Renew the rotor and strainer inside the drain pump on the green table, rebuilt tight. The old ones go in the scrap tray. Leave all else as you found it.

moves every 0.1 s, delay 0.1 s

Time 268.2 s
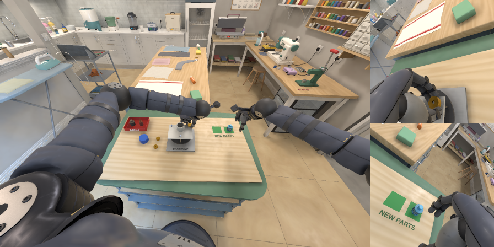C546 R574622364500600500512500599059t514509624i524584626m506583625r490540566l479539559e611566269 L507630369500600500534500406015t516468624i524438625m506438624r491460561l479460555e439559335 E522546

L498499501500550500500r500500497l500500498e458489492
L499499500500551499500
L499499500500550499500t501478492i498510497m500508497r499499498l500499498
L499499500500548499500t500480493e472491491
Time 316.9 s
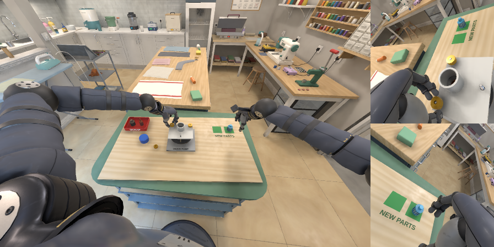C546 R574622364500600500512500599059t514509624i524584626m506583625r490540566l479539559e611566269 L481628370500600500438500422026t515474624i525432625m507432625r490457556l478458551e398552318 E522546

L501498501500461500500t500501501i499500500l501503504
L501499500500454500500i499500500r500501506l501501505e526503518
L501500500500448500500
L501500501500446501500r500501505
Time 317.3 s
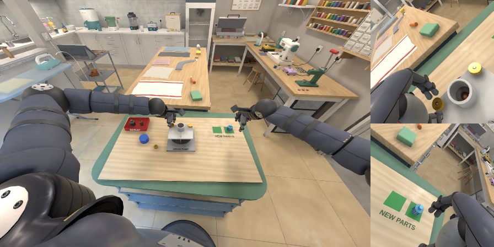C546 R574622364500600500512500599059t514509624i524584626m506583625r490540566l479539559e611566269 L481627370501600500498500400028t515475625i524432626m507432625r490459562l479461557e408554324 E522546

L500499501500446501500r500500502l500500502e544505522
L499497500499446501500r500500502
L499495499499446500500e542504515
L500497498499446500500e538506511
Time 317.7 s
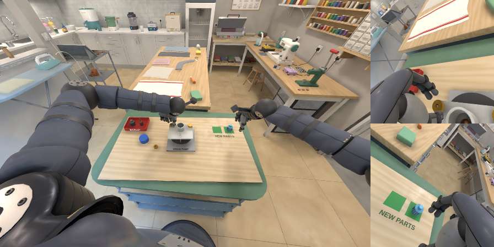C546 R574622363500600500512500599059t514509624i524584626m506583625r490540566l479539559e611566269 L480626371501600500571500430028t515475625i524432626m507432625r490459565l478461559e425556332 E522546

L500499499499446500500e537501509
L500503498499446501500e538489508
Re500503500 L501504499499450501500e536483505
Re500501500 L502506500500458500500e528489503
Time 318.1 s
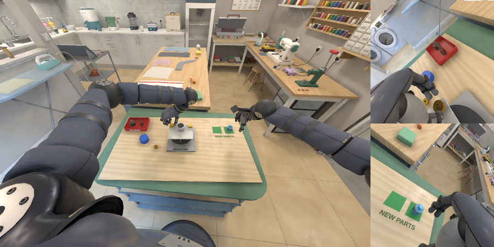C546 R574622363500600500512500599059t514509624i524584626m506583625r490540566l479539559e611566269 L480626370500600500600500503028t515475625i524432626m507432625r490459566l478461559e442553335 E522546

L502508501501470500500e519497501
L500505500500485500500
hold
hold
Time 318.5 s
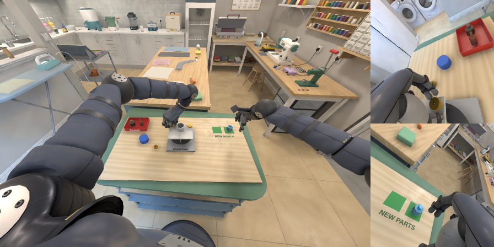C546 R574622363500600500512500599059t514509624i524584626m506583625r490540566l479539559e611567269 L481629370500600500592500540028t515475625i524432626m507432625r490459566l478461559e447553336 E522546

hold
hold
hold
L500501500
Le501496499
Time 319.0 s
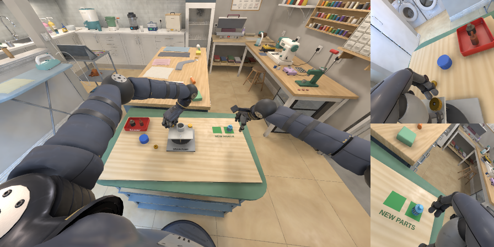C546 R574622363500600500512500599059t514509624i524584626m506583625r490540566l479539559e611567269 L481629370500600500592500539028t515475625i524432626m507432625r490459566l478461559e447553336 E522546

hold
hold
hold
L501501499500501500500t500496500i500503500m500502501
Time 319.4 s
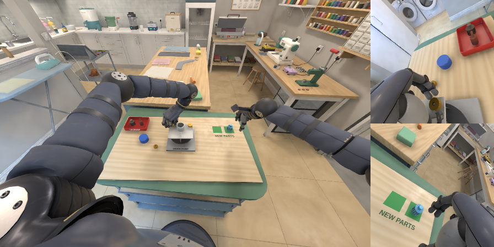C546 R574621364500600500512500599059t514509624i524584626m506583625r490540566l479539559e611566269 L481629370500600500592500539028t515475625i524432626m507432625r490459566l478461559e447551336 E522546

L502501499500502500500t500493500i500506500m500504501
L502501499500503500500m500505500
L501500500500503500500t500498499i500501499m500502499
L500500500500503500500t500492497i499504498m499503498r500500499
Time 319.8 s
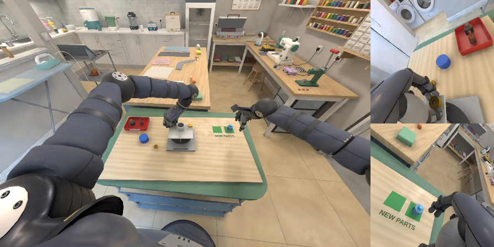C546 R574621363500600500512500599059t514509624i524584626m506583625r490540566l479539559e611566269 L481629370500600500593500536019t515470625i524435626m507436625r490459566l478461559e447551336 E522546

L499500500500505500500t501485495i499508497m499506497r500500497l501500497
L499499500500514500500t501483495i499509498m499507498
L500499499500525500500t501484495m500506498r500500497
L499499499500537500500t501484495r500500497l501499498
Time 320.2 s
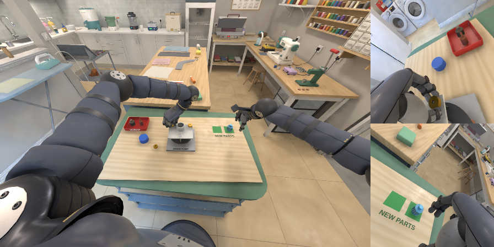C546 R574622363500600500512500599059t514509624i524584626m506583625r490540566l479539559e611566269 L481629370500600500599500515016t516467624i524436625m506437625r490460563l479461556e445550335 E522546

R499499500 L498499500500545500500i498510497m500506498l501499498e481482497
L499499500500549500500t501483494m500507497r500500497l500499498
L499500499500550500500t500480493i499510497m500507497l500500498e468490494
L500500498501550500500t498479492i499509497r500499497l500500498
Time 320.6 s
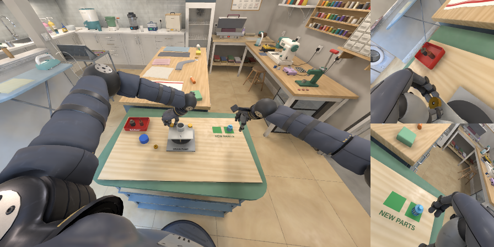C546 R574622364500600500512500599059t514509624i524584626m506583625r490540566l479539559e611566269 L481630370501600499584499446015t518468625i523438625m506439624r490460560l479460554e435544334 E522546

R501499499 L501500499501550500500t498482493i499508497m500504498l500499498e461500490
L500500500501549500500t499485495i499507498r500499498l500499498e456508487
L499499500501549500500i499508498m500506498r500499498
L499499500500550500500t501487496i499507498l500499499e453510479
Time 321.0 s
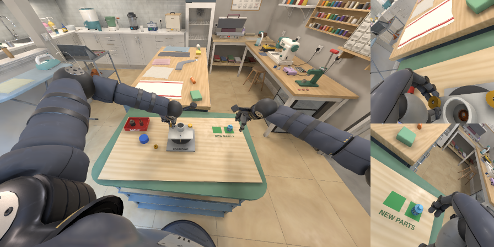C546 R574622363500600500512500599059t514509624i524584626m506583625r490540566l479539559e611567269 L481630370500600500533500406015t514467624i524437625m506437625r490459557l478459552e421546330 E522546

L500499500500549500500t501484494i498509497m500507497r500499499
R500500500 L500499500500547500500t502482494m500508497r500499499
L500500500500544500500t502480493i498510497m500509497e478494485
L500499500500537499500t502479492i498511496m500510496
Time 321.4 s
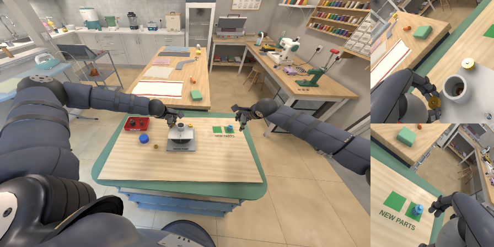C546 R574621363500600500512500599059t514509624i524584626m506583625r490540566l479539559e611566269 L481629370499600499455499411015t514467624i524437625m506437625r490457556l478458551e403547320 E522546

L500499500500529499500
L500499500500525500500t502483494i499509497m500508497
L500499500500523500500t502486496i499507498m500507498
L500499501501523500500t502485495
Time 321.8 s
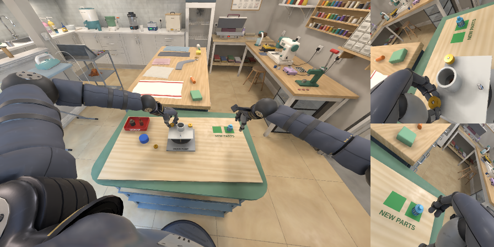C546 R574621363500600500512500599059t514509624i524584626m506583625r490540566l479539559e611566269 L481629370500600499423499436015t514468624i524438625m507437625r490457556l478458551e401543319 E522546

L500499500501524500500t502485495e496514499
L501499500500523500500t501486496m499506498
L500499500500515499500
Lt501487496i499506498m500505498
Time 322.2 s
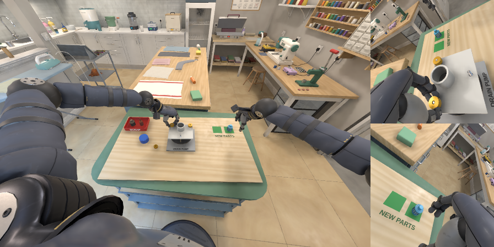C546 R574622363500600500512500599059t514509624i524584626m506583625r490540566l479539559e611566269 L481629370500600500408500460016t515468624i524437625m506438625r490457556l478458551e400548319 E522546

L501499499500501500500t500485495i499507498
Lt500488496i499506498m500504498
Lt500491497i499504498m500503498
L501499500500497500500t500496499i499502499m500501499e498503499
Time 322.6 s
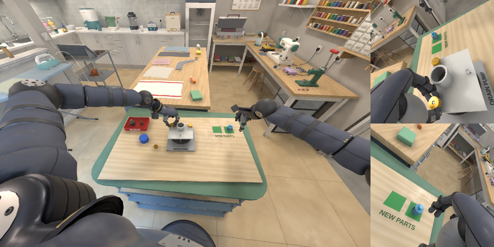C546 R574622363500600500512500599059t514509624i524584626m506583625r490540566l479539559e611566269 L481629370500600500407500462016t515468624i524437625m506437625r490457556l478458551e400549319 E522546

L501498500500493500500t501500500i500499500m500499500e497501498
L501497500500485500500t501501500i500498500m500498500e496500497
L501497499500478501500t501503500i500496500m500497500e496502497
L501497499500474500500t501503499i500495500m500496500e496504497
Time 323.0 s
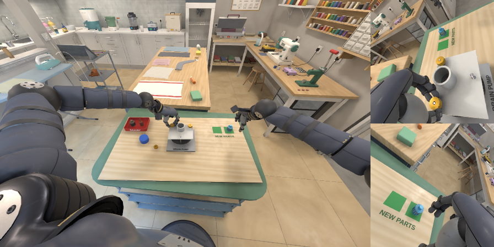C546 R574622363500600500512500599059t514509624i524584626m506583625r490540566l479539559e611567269 L481629370500600500417500444021t515471624i524435625m506435625r490457556l478458551e398551318 E522546

L500497500500472500500t500503500i500497501
L499498500500468500500t500503500r500500501
L500498500500465500500r500503503l500500503
R499500500 L500499500500462500500m500499500r500502506l501502505
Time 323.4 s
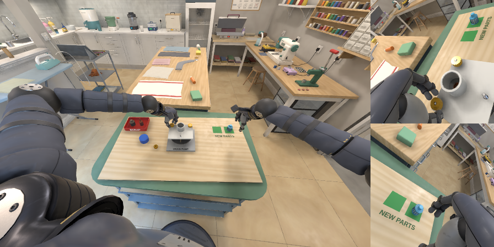C546 R574622363500600500512500599059t514509624i524584626m506583625r490540566l479539559e611566269 L481628370500600500452500412027t515475624i524432626m506432625r490458557l478458552e399552318 E522546

L500500500500455500500r500501504l501502506
R500500500 L501500501500449500500i500499500r500500503l500501503e532504521
L501500501500447500500r500500502l500500502
L500500501500447500500l500500502e543505522
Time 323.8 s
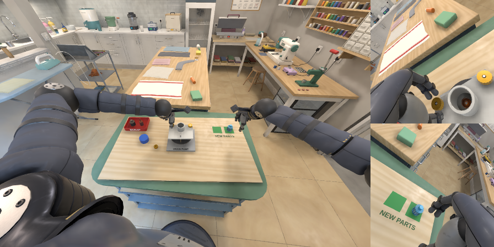C546 R574622364500600500512500599059t514509624i524584626m506583625r490540566l479539559e611566269 L481627370501600500523500403029t515475624i524432626m506431625r490460562l478460557e411555326 E522546

L499497500499446501500r500500502
L500495500499446501500r500500502e543506516
L500497499499447500500r500500502l500501501e539508512
R501500500 L500500498499447500500r500500502e536508509
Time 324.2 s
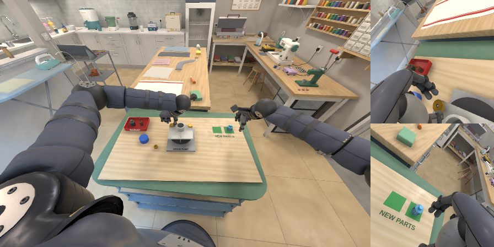C546 R574622364500600500512500599059t514509624i524584626m506583625r490540566l479539559e611567269 L480626371501600500586500449029t515475624i524431626m506431625r490460564l478460559e428558333 E522546

L500502498499447501500e537495508
L501503499499449501500e535484506
L502505500500457500500l501500500e529485504
L502509500500468500500e521495502
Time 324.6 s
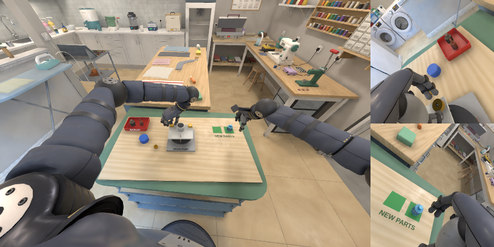C546 R574622364500600500512500599059t514509624i524584626m506583625r490540566l479539559e611567269 L481628370500600500598500521029t515475624i524431626m506431625r490460566l478461559e443555335 E522546

L500507500500483500500
hold
L499500500500499500500
hold
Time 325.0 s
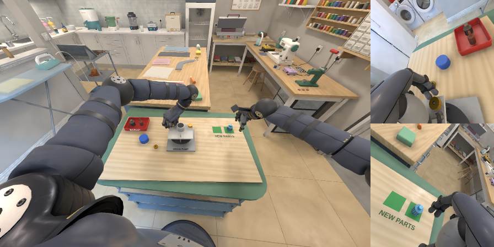C546 R574622364500600500512500599059t514509624i524584626m506583625r490540566l479539559e611566269 L481630370500600500593500536029t515475624i524431626m506431625r490460566l479461559e446555335 E522546

R500500499
L501500500t500495500i500506500m500504500
L501499500500502500500
L501499501500503500500i500506499m500504500
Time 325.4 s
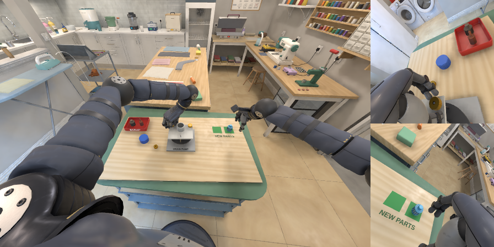C546 R574622363500600500512500599059t514509624i524584626m506583625r490540566l479539559e611566269 L481630370500600500594500535022t516472624i524435626m506434625r490460566l479461559e446555336 E522546

L501499501500503499500t499496500m500504500
L501500500500502499500t500496499i499504499m500501500
L500500500500502500500t501490497i499506498m500503498r500500497l500500498
L500500500500506500500t501485495i498509497m500506497
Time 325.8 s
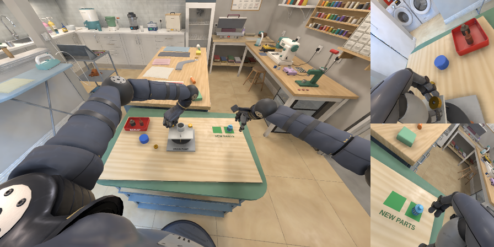C546 R574622363500600500512500599059t514509624i524584626m506583625r490540566l479539559e611566269 L481630370500600500595500532018t515469624i524437625m506436625r490460565l479461559e446555336 E522546

L501499500500518500500t501485495i499509497l501500497
L500499499501530500500t501484495i499511497m500507498r500500497
L500499499501543500500l501500498e483485498
L500499500500552500500t502483494i498511497m499508497r500500497l500500498
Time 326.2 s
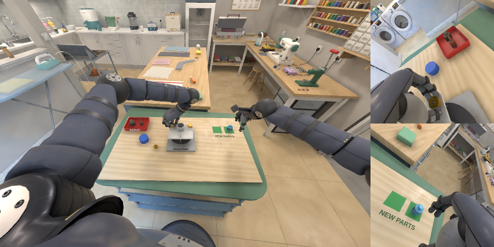C546 R574622363500600500512500599059t514509624i524584626m506583625r490540566l479539559e611566269 L481629370500600500599500489016t515468624i524438625m506437624r491460561l480461556e441551335 E522546

L500499500500555500500t502481493i497511496m499509496r500500497l500500498e470482494
L500499499500556500500t502479492i497511496l500500498
L500499499501556501500t501478492i498512496r499499497l500499498
L500499499501556500500l500499498e454501485
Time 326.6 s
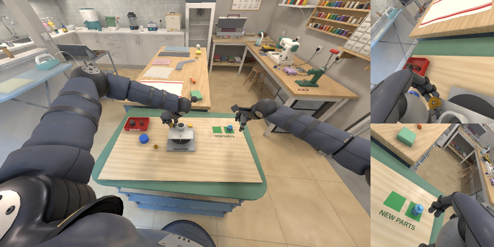C546 R574622363500600500512500599059t514509624i524584626m506583625r490540566l479539559e611566269 L481629370500600500566499425015t516468624i523438625m505438624r491460559l479461554e430546333 E522546

L500499500500556500500
L499499500500555500500e451510477
L499499500500553500500t501480492i498511496r500499499l500499499
L500499501500550500500t501482493m501508497
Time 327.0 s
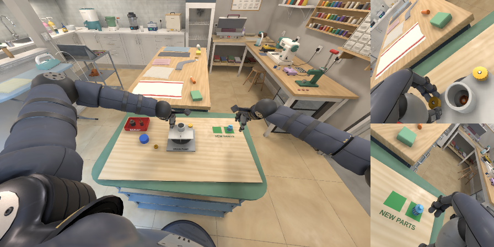C546 R574622363500600500512500599059t514509624i524584626m506583625r490540566l479539559e611566269 L481629370499600499478499402014t516468624i525439625m505437624r490459557l479459552e406548323 E522546

L500499501500540499500
L500499501500530499500i497510497m500507497r500498499e493492494
R500500500 L499499500500525499500t501481493m500508497
L500498500500524500500t501480493
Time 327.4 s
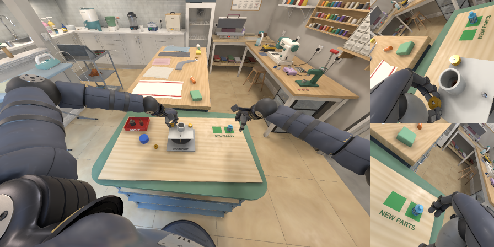C546 R574622363500600500512500599059t514509624i524584626m506583625r490540566l479539559e611566269 L481629370500600499433500426015t515468624i524438625m506437624r490457556l478459551e401545319 E522546

L500499501501523500500i498512496e499498499
L500499501501523500500e497510499
L500499501500524500500t501481493i498511496m500507497e496518499
L500499501500521500500t501482494i498510496
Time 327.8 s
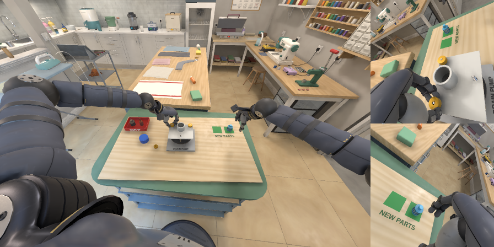C546 R574621364500600500512500599059t514509624i524584626m506583625r490540566l479539559e611566269 L481629370500600500412500453015t515468624i524439625m506438624r490457556l478459551e400548319 E522546

L501498501500512500500t501483494m500506497e497512499
R501500500
Lt500481493
Lt500479492i498511496m500507497
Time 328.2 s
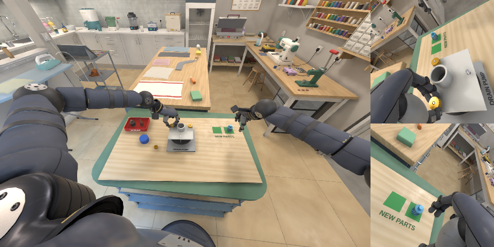C546 R574623364500600500512500599059t514509624i524584626m506583625r490540566l479539559e611567269 L481630370500600500407500463015t516469624i524439625m506438624r490457556l478459551e400552319 E522546

L501498500500499500500t500487496i499507498m500505498
L501498501500496500500t500498500i500501500m500501500
L501498501500490500500t500501500i500498500m500499500
L501497500500482501500t500502500i500497500m500497500
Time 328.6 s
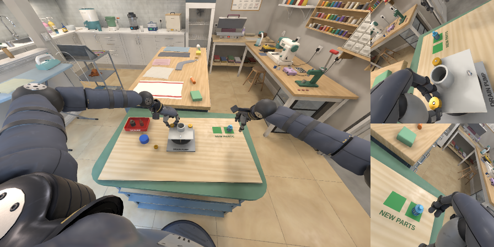C546 R574623364500600500512500599059t514509624i524584626m506583625r490540566l479539559e611567269 L481630370500600500410500456018t516471624i525438625m506438624r490457556l478459551e399551318 E522546

L501497499500476501500t500503500i500496500m500496500e498498498
L501497499500474500500
L500497499500471500500t501502499i500498500
L500498500500467500500t500501500i499498500m500499500r500502502l500501501
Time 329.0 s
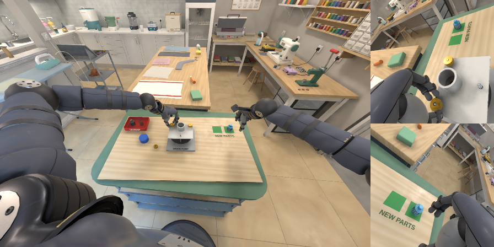C546 R574621364500600500512500599059t514509624i524584626m506583625r490540566l479539559e611566269 L481627370500600500434500425025t516474624i525434625m506434625r490457556l478459551e398550318 E522546

L499499500500464500500t500501500i499498500m500498500r500501504l501503503
R500501500 L500499500500460500500r500502507l501502505
L501500500500453500500i500499500m500499501
L501500501500448500500i500499500m500499501r500500504e534504522
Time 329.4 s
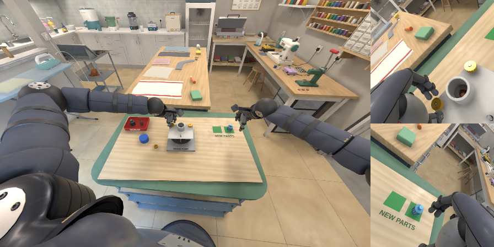C546 R574621364500600500512500599059t514509624i524584626m506583625r490540566l479539559e611566269 L481627370501600500489500401028t516475624i524432625m506432625r490459562l479461556e405553322 E522546

R500500500 L500500501500446501500r500500502l500500502
L500499501500446501500t499500500r500500502e545504522
L499497500499446500500l500500502
L500495500499446500500r500500502
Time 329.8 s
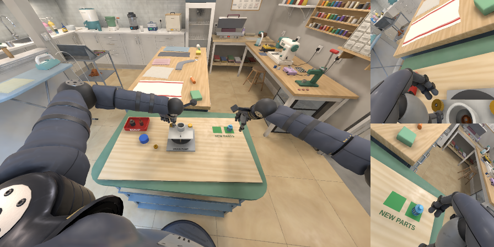C546 R574622364500600500512500599059t514509624i524584626m506583625r490540566l479539559e611566269 L481626371501600501564500424028t515475624i524431625m506431625r490459565l479461558e422555331 E522546

L500498498499447501500r500501501l500500502e539510511
L500501498499447501500r500501501e538502509
Re500501500 L500502498499446500500e537490507
Re500501500 L501503499499450500500e534485505
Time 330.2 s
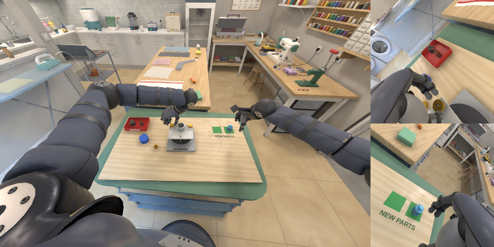C546 R574622364500600500512500599059t514509624i524584626m506583625r490540566l479539559e611566269 L481626370500600500600500494028t515475624i524431625m506431625r490460566l478461560e438556335 E522546

R501499499e500501500 L502507500500459500500e528489503
R500500499e501499499 L501509500500472500500e518498501
L500505500500487500500
hold
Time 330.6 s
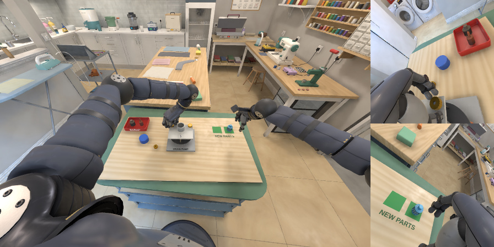C546 R574622363500600500512500599059t514509624i524584626m506583625r490540566l479539559e611566269 L481629370500600500593500537028t515475624i524431625m506431625r490460566l478461560e446553336 E522546

hold
hold
L501500499500502500500t500495500i500505500m500505500
L501501500500503500500
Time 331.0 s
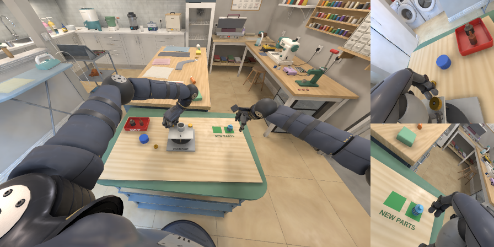C546 R574622363500600500512500599059t514509624i524584626m506583625r490540566l479539559e611566269 L481629370500600500593500536027t515474624i524432625m506432626r490460566l478461560e446554336 E522546

L500501500500503500500i500505500m500505500
L500500500500502500500t500501500i499500500m500501500
L500500500500502500500t501494498i499503499m500503498r500500499l501500499
L500500500500505500500t502484495i499508497m500507496r500500497l501500497
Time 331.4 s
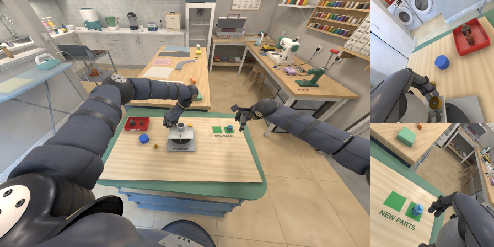C546 R574622363500600500512500599059t514509624i524584626m506583625r490540566l479539559e611566269 L481629370500600500594500533020t515471624i523436625m506436625r490460566l479461560e447554336 E522546

L500500500500516500500t502483495m500508497
L500499500500529500500r500500497l501500497
L499499500500542500500i499508498r500500497l501500497e484484498
L499499500500552500500t501484495i498509498m499508497r500500497
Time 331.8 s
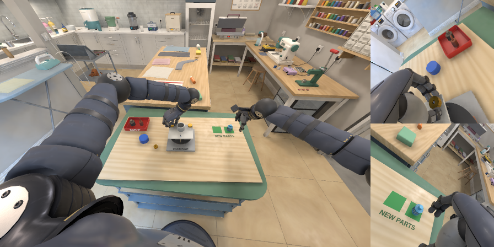C546 R574622363500600500512500599059t514509624i524584626m506583625r490540566l479539559e611566269 L481630370500600500600500492016t515468624i524437625m506437625r490460562l479461556e442550335 E522546

L500499500500556500500t501483494r500500497l500500498
L500499500500556500500t500481493i499509497m500508496r500500497l500500498e465485492
L500500498500556500500t498479492i499509497m500509496
L500500499501556500500t498482494i499507498m500508497r500499498l500499498e451501485
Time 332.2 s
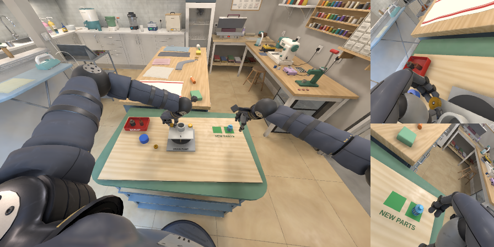C546 R574622363500600500512500599059t514509624i524584626m506583625r490540566l479539559e611566269 L481630370500600499560500420015t517468624i524438625m506438625r491460559l479461553e427544332 E522546

L500500499500556500500t499479492i498509497m500510496e445511480
L499499500500556500500t499478492i498510497
L499499500500553500500m500511495r499499499l500499499
L500499500500550499500
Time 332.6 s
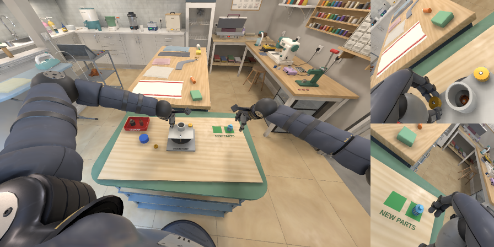C546 R574621363500600500512500599059t514509624i524584626m506583625r490540566l479539559e611566269 L481629370499600499481499402015t516468624i523437625m506438625r490459557l479460552e407547323 E522546

L500499500500541499500t499479492r499499499l500499499e482493487
L500499500500531499500
L500499500500525500500t499481493m501510496r500498499l500499500
L500499500500523500500
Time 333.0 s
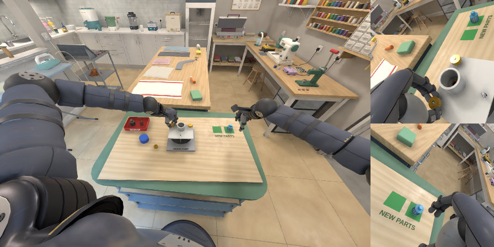C546 R574621363500600500512500599059t514509624i524584626m506583625r490540566l479539559e611566269 L481629370500600499434499425015t515468624i523437625m505438625r490458556l478459551e401544319 E522546

L500499500500522500500i499509497m500509496
L500499501501522500500t500482493e497506499
L500499501501523500500e493520498
L500499500500523500500t500481493
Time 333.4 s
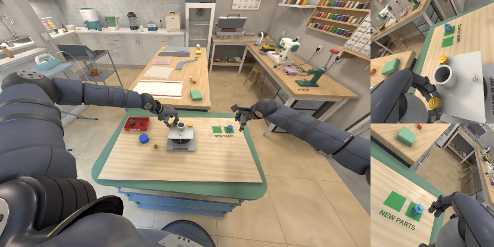C546 R574622364500600500512500599059t514509624i524584626m506583625r490540566l479539559e611566269 L481630370500600500413500451015t515468624i524438625m506438625r490457556l478458551e400547319 E522546

L500499500500515500500t500479492i498510497m500510496
L501499500500506500500t500479492
Lt500478492
Li499510496
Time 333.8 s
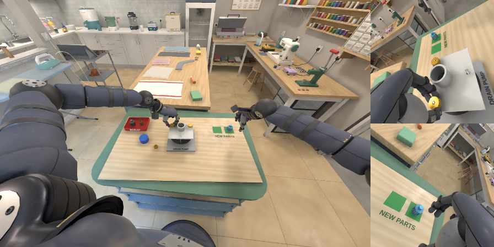C546 R574622363500600500512500599059t514509624i524584626m506583625r490540566l479539559e611566269 L481630370500600500407500463015t515468624i523438625m505438625r490457556l478458551e400550319 E522546

Lt500482494i499508497m500508497
L501498500500497500500t500493498i499503499m500503499
L501498500500493500500t500501500i499499500m500499500
L501497500500485500500t500502500i500498500m500498500e498495498
